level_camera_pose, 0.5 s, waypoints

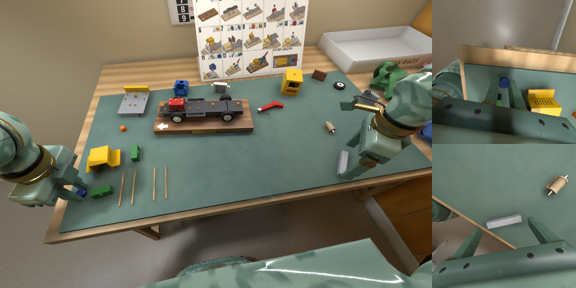R 344 389 229, 0 100 0, 49 0 87, 98. L -330 412 148, 0 100 0, -4 0 100, 21. Base. Head -10 55. Camera 436, 0 82 57, 100 0 0
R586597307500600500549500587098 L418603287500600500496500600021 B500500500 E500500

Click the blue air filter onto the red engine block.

L420594290500600500496500600000
